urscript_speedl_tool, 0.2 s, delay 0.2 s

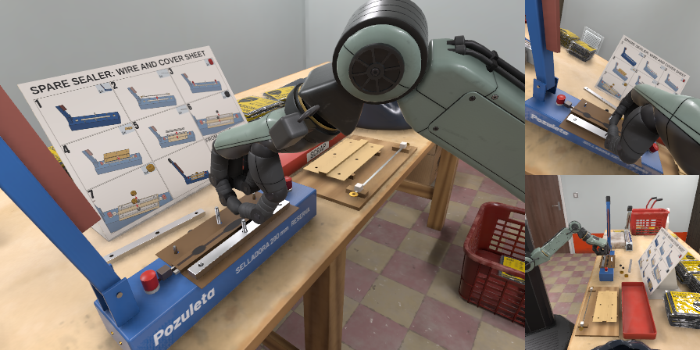R -50 250 355, -20 98 0, -71 -14 69, 0, tips 22 47 129, 25 62 131, 8 52 83, -13 49 73. Base. Camera 352, -4 48 88, 100 9 0

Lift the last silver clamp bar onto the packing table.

speedl(in_tool([-0.062, -0.007, 0.037, 0.00, 0.00, 0.00]), a=5)
rq_move(255)
set_thumb([0.001, -0.025, 0.001])
set_index([-0.001, 0.027, 0.004])
set_middle([0.000, 0.000, 0.007])
set_ring([0.000, -0.001, 0.007])
set_base([0.000, 0.000, 0.00])
